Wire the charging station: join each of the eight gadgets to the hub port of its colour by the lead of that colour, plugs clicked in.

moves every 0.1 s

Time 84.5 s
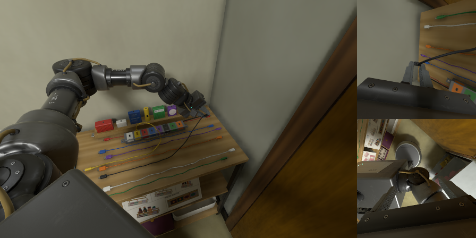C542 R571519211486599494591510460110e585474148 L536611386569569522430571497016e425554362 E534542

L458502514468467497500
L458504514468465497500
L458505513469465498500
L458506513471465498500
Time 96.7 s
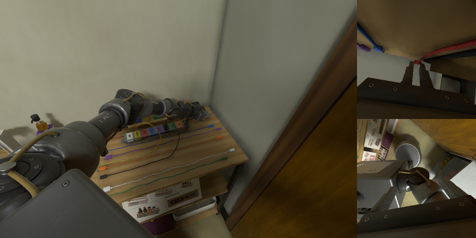C542 R571520211486599494591510460110e586474148 L549647432575550544449500586016e459580361 E534542

L494453496495498500500
L490442495485492497500
L485441491474486493500
L476445488466479490500
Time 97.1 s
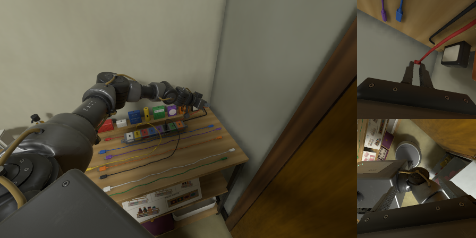C542 R571520211486599494591510460110e586474148 L545627429573554542441518579016e447565365 E534542

L468454485462475488500e463469500
L460466482461472488500
L454475480460471488500
L449486478461470489500
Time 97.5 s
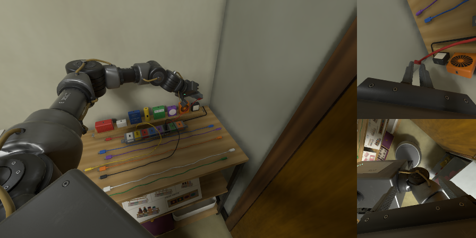C542 R571520211486599494591510460110e586475148 L530612423568564537426559533016e431555364 E534542

L447494477462469490500
L446501477463468491500
L446504477463467491500
L446505477464466492500
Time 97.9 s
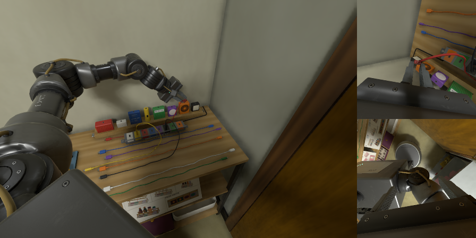C542 R571520211486599494591510460110e586475148 L509610414562572531435569468016e414554358 E534542

L446505477465465492500
L446506476466464493500
L446507476467464494500
L446508477468463495500
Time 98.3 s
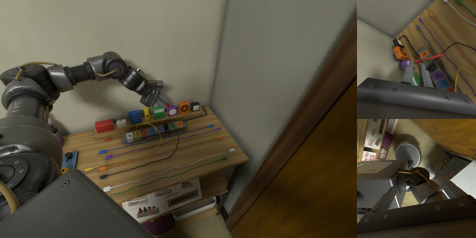C542 R571520211486599494591510460110e586474148 L487612404556579525471547417016e400554349 E534542

L446512477468462496500
L447520477470462497500
L450527478473466498500
L460536482481476499500
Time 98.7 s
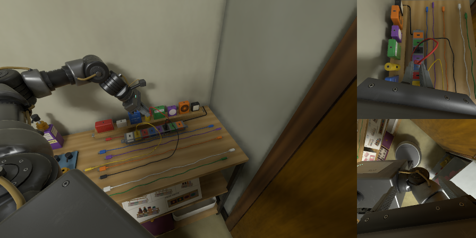C542 R571520211486599494591510460110e586475148 L467619395549585518520509402016e388554340 E534542

L473541488489486500500
L486539494
L493534498
L498524500
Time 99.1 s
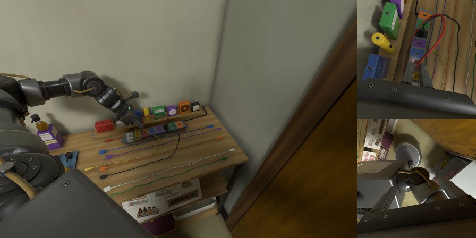C542 R571520211486599494591510460110e586475148 L459634392547587516532500405016e386556338 E534542

L499516499
L500507500
hold
hold
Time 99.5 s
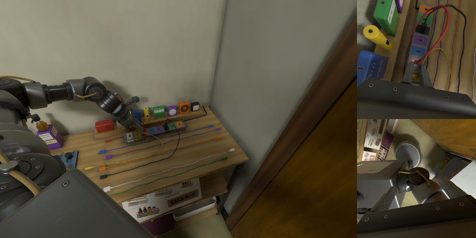C542 R571520211487599494591510460110e586475148 L459639392547587516532500405016e386557338 E534542

hold
hold
hold
hold
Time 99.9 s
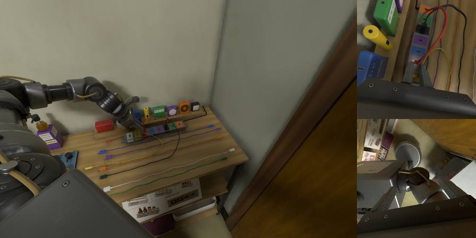C542 R571520211486599494591510460110e586475148 L459639392547587516532500405016e386557338 E534542

hold
hold
hold
hold
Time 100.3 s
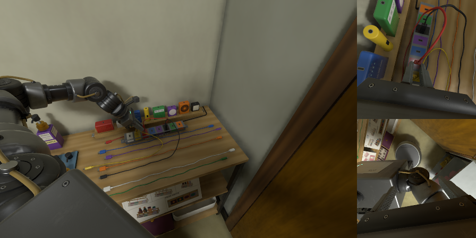C542 R571520211486599494591510460110e586475148 L459639392547587516532500405016e386557338 E534542

L500502500
L500504500500500499500
L499506499
L499506499
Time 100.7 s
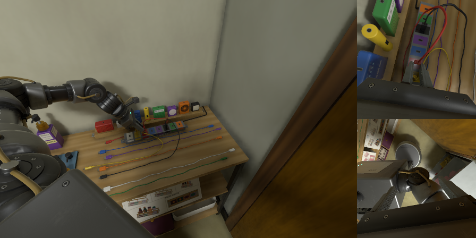C542 R571520211486599494591510460110e586474148 L459640392548587516532500405016e386557338 E534542

L500506500
L500506501
L500507500e501498502
L499507500
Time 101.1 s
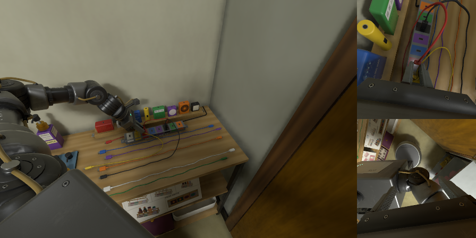C542 R571520211486599494591510460110e586474148 L459642392548586516532500405016e387558339 E534542

L499508500
L499509500
L500510500
L500511500
